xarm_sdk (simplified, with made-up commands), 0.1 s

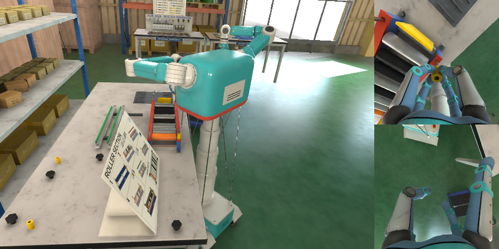R 276 -422 1140, 1 0 -100, 84 -54 1, 32, tips 0 -23 123, 92 0 112, 0 23 123, -94 0 111. L 308 9 985, 0 0 -100, 68 -73 0, 12, tips 0 13 123, 13 0 123, 0 -13 123, -13 0 124. Base. Camera -747 1056 1586, 58 -65 -49, -72 -69 6
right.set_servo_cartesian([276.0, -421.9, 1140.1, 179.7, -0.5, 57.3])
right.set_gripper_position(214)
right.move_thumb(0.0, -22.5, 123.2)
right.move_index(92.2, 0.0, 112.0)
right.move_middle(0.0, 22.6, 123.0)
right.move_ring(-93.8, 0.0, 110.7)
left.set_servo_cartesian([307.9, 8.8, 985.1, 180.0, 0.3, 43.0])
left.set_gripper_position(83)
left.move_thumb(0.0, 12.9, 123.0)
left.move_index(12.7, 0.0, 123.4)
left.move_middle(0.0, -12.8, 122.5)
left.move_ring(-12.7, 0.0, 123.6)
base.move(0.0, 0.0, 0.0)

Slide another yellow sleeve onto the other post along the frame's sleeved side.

right.set_servo_cartesian([275.9, -421.8, 1140.1, 179.7, -0.5, 57.3])
right.set_gripper_position(218)
right.move_index(96.1, 0.0, 108.1)
right.move_middle(0.0, 23.3, 122.6)
right.move_ring(-96.9, 0.0, 107.6)
left.set_servo_cartesian([307.6, 8.7, 981.3, 180.0, 0.3, 43.0])
left.set_gripper_position(2)
left.move_thumb(0.0, 1.4, 116.3)
left.move_index(-5.1, 3.0, 113.6)
left.move_middle(0.0, 2.6, 114.2)
left.move_ring(5.3, 3.0, 113.6)
